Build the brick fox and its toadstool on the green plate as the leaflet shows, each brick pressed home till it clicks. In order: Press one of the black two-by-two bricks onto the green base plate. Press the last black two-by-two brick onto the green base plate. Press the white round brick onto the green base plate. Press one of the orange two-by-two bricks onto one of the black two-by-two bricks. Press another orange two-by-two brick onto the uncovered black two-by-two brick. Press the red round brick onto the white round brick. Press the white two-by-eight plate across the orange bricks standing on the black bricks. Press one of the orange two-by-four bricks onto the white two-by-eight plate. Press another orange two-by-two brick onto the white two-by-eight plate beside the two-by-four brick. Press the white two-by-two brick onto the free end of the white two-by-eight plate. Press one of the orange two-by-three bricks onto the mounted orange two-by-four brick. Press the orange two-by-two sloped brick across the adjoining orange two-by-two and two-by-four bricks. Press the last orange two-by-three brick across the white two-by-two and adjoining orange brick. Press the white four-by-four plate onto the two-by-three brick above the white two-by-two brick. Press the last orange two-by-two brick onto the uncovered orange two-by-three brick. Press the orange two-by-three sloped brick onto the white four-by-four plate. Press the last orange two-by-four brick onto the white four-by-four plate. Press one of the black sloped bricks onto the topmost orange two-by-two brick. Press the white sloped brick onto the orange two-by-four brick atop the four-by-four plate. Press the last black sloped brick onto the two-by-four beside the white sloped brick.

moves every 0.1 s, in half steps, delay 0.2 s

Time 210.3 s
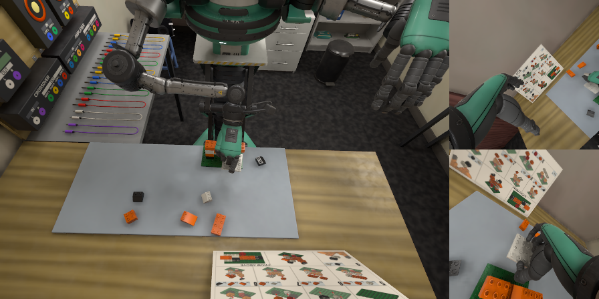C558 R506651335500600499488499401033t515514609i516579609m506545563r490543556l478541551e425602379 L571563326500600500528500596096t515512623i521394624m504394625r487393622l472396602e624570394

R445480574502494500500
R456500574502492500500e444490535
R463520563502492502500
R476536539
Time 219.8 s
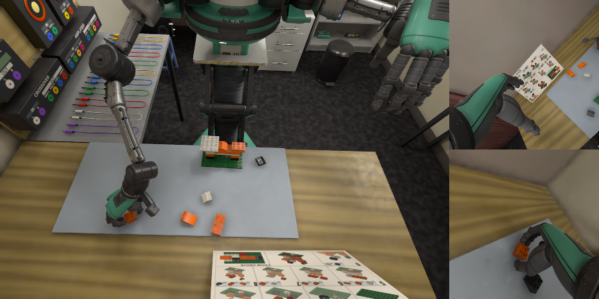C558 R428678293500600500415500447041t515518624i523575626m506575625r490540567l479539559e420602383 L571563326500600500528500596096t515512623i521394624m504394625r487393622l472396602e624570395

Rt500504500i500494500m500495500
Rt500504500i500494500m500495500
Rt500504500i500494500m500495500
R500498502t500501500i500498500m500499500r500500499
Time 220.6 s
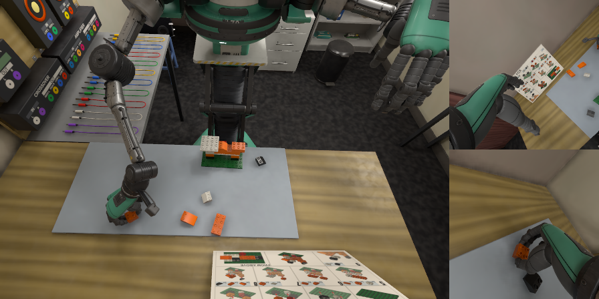C558 R429677294500600500415500447027t515524624i524566625m507567625r490540565l479539558e419602383 L571563326500600500528500596096t515512623i521394624m504394625r487393622l472396602e624570395

R549452532500476500500i498488497m499489496r500500497l501501498
R568454545500470500500r500500497l501501498
R579460553502468500500r500500497l501501498
R586466556502470500500r500500497l500500498
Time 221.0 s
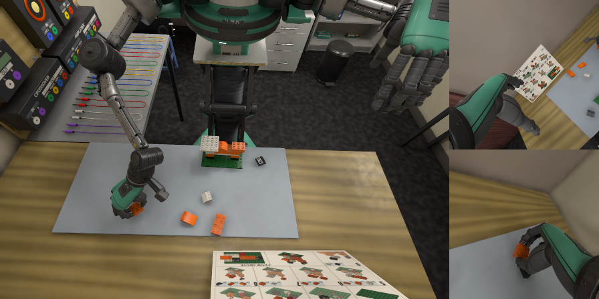C558 R438667300500600499424499435026t515525624i523566626m506567625r490540561l479540555e411599386 L571563326500600500528500596096t515512623i521394624m504394625r487393622l472396602e624570394

R588470557500474500500e489494506
R588474557500476500500r500501497l500500498
R588474557500478498500
R590476559502478498500
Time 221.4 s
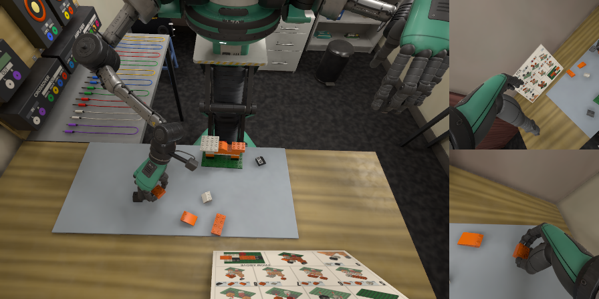C558 R456660312499600499439499421026t515525624i523566626m506567625r490540558l479540553e408598388 L571563326500600500528500596096t515512623i521394624m504394625r487393622l472396602e624570394

R590476559502480500500r499501499l500501499
R590476557502480500500e523504483
R588478557500480500500e525504482
R588476557500478500500r500502499e531506481
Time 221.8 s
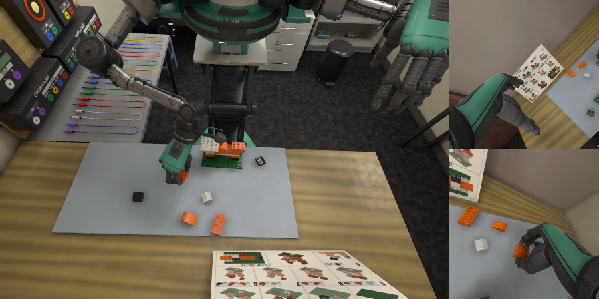C558 R475655325499600500451500413026t515525624i523566626m506567625r490541557l478541552e412600386 L571563326500600500528500596096t515512623i521394624m504394625r487393622l472396602e624570394

R590478559502478498500e538510480
R590478559502478498500e542510478
R588480559500478500500e548510477
R590484559500474500500e550510480
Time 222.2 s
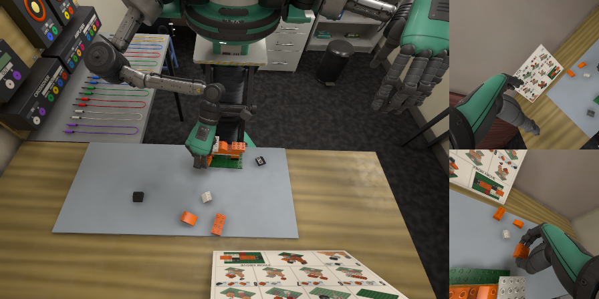C558 R496650339500600500468500405026t515525624i523566626m506567625r490543556l478541551e419601382 L571563326500600500528500596096t515512623i521394624m504394625r487393622l472396602e624570394

R588490559500470500500e552510482
R579498553500470500500e545508487
R566506543500472500500e536508490
R548518530502480500500
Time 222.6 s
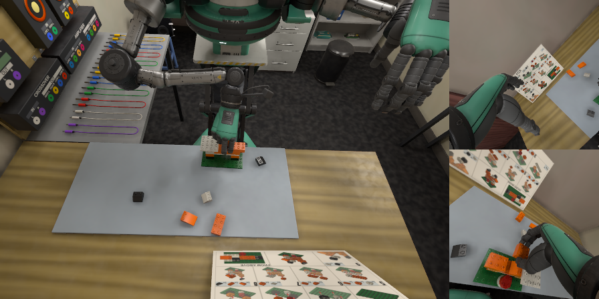C558 R511649349499600499486499401026t515525624i523566626m506567625r490543556l478541551e430603378 L571563326500600500528500596096t515512623i521394624m504394625r487393622l472396602e624570394

R531526521502488500500
R515522510
R505514505
hold
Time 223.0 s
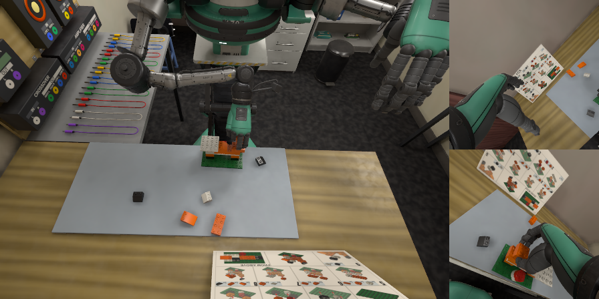C558 R519653354499600500496500400026t515525624i523566626m506567625r490543556l478541551e435606378 L571563326500600500528500596096t515512623i521394624m504394625r487393622l472396602e624570394

R500502500
hold
hold
hold
R498500498498504498500
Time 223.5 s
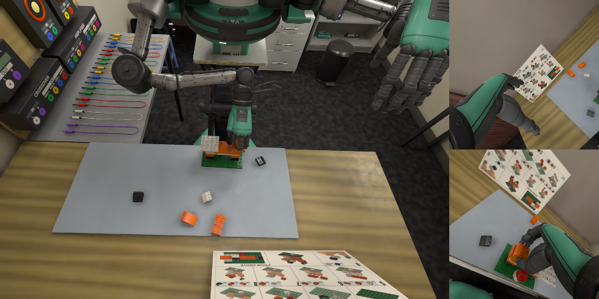C558 R519654354499600500496500400026t515525624i523566626m506567625r490543556l478541551e435606378 L571563326500600500528500596096t515512623i521394624m504394625r487393622l472396602e624570394

R499500496497506495500
R501502496498506498500
R500504498
R500504498
R498506500
